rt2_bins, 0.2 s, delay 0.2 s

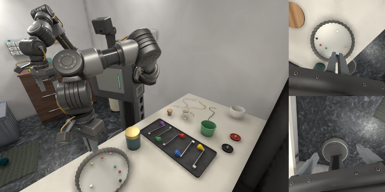R 436 -137 218, 0 0 -100, 0 -100 0, 110. L 594 255 130, 0 0 -100, -1 -100 0, 8. Base. Camera 821 561 499, -80 -36 -47, -39 92 -4

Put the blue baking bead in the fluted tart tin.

0 128 128 128 128 128 128 0 128 128 110 128 128 128 255 128 128 128
